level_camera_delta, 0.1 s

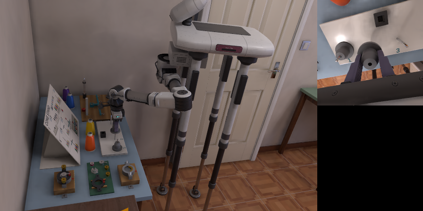R -145 896 1298, 0 100 -1, -28 1 96, 33. Base. Camera 998, 5 49 87, 99 -11 0

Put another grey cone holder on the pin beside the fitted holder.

R500511500500500500468 B500500500
